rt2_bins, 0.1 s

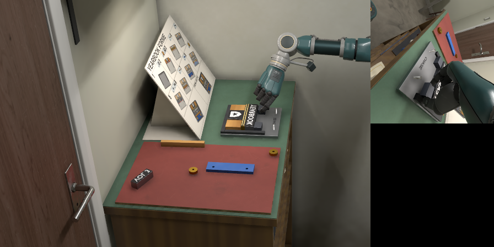R 411 -444 34, 46 -8 -88, 14 99 -2, 16, tips 16 24 124, 15 66 125, 7 45 62, -10 43 56, -22 42 51. Base. Camera 476 1348 1096, 9 -85 -52, -99 -6 -9

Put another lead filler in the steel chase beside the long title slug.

0 129 128 128 128 128 128 252 128 128 128 128 128 128 128 128 128 128 128 128 128 128 128 128 128 128
